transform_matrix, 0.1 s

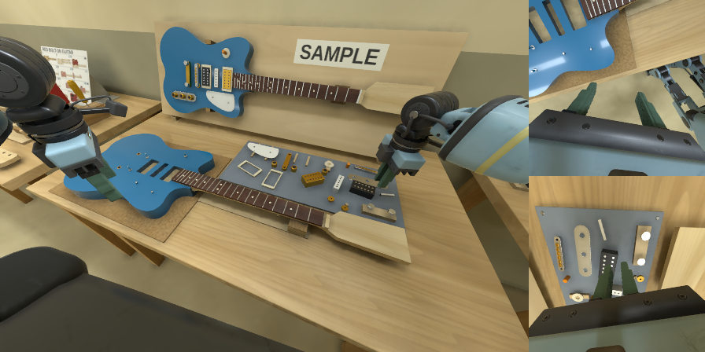R 625 -215 934, -1 0 -100, -99 -16 1, 16. L 354 400 1032, 0 1 -100, -59 -81 0, 70. Base. Head 15 45. Camera 195 21 1305, 68 18 -71, 26 -97 0
right matrix: 0.160 -0.987 -0.012 0.625 -0.987 -0.160 0.003 -0.215 -0.005 0.011 -1.000 0.934; gripper: 0.016
left matrix: 0.807 -0.591 0.000 0.354 -0.591 -0.807 0.005 0.400 -0.003 -0.004 -1.000 1.032; gripper: 0.070
base: 0.000 0.000 0.000
head: 0.264 0.785

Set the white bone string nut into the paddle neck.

right matrix: 0.179 -0.984 -0.007 0.644 -0.984 -0.178 -0.007 -0.255 0.006 0.008 -1.000 0.924
left matrix: 0.806 -0.592 -0.004 0.355 -0.592 -0.806 0.004 0.400 -0.006 -0.001 -1.000 1.031; gripper: 0.069
head: 0.265 0.784
